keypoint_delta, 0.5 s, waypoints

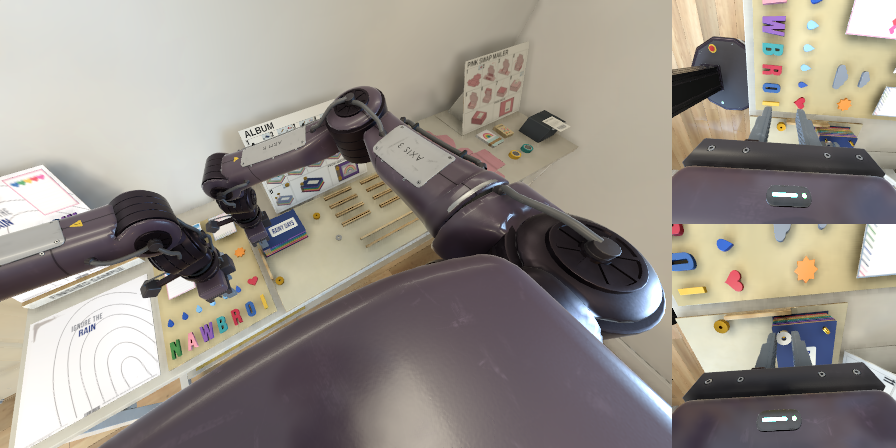R -225 617 322, 0 100 0, -50 0 87, 21. L -263 550 163, 0 100 0, -50 0 87, 34. Base. Head -31 58. Camera 700, 0 85 53, 100 0 0

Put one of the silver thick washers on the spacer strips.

R499516500507501489494501511 L500500500500500500500500500 B500500500
